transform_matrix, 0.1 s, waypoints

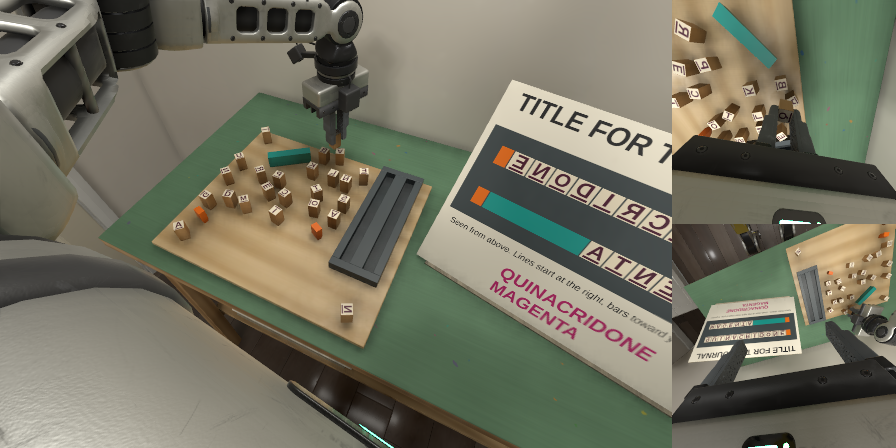R 402 28 463, 0 0 -100, 0 100 0, 110. L 541 307 96, 0 0 -100, 95 -32 0, 17. Base. Head 32 53. Camera 103 39 495, 51 31 -80, 52 -85 0
right matrix: -1.000 0.000 0.000 0.402 0.000 1.000 0.001 0.028 0.000 0.001 -1.000 0.463; gripper: 0.110
left matrix: 0.316 0.949 0.002 0.541 0.949 -0.316 0.000 0.307 0.001 0.002 -1.000 0.096; gripper: 0.017
base: 0.000 0.000 0.000
head: 0.550 0.932

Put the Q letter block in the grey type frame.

right matrix: -1.000 0.000 0.000 0.402 0.000 1.000 0.000 0.028 0.000 0.000 -1.000 0.463
left matrix: 0.895 0.446 0.001 0.545 0.446 -0.895 0.001 0.223 0.002 0.000 -1.000 0.096; gripper: 0.009
head: 0.545 0.916
